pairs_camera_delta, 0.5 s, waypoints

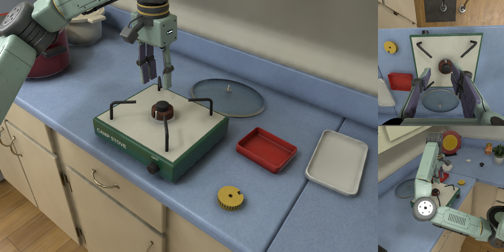R -73 -113 725, -1 78 63, -78 -40 48, 46. Base. Camera 575, 6 -78 -62

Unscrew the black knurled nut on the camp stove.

position x=+0 y=-8 z=+22 rotation rx=-0.8 ry=+3.7 rz=+6.4 | base forward=+0 left=+0 turn_left=+0.0
